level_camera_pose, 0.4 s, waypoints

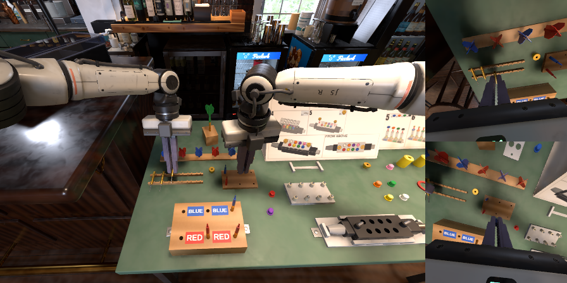R 88 408 311, 0 100 0, 99 0 16, 6. L -126 439 337, -1 94 -35, 100 1 0, 7. Base. Camera 1350, 0 69 72, 100 0 0
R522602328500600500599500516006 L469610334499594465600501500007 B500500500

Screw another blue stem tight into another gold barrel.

R520579328500600500590500543000 L478600334503599513598500479000
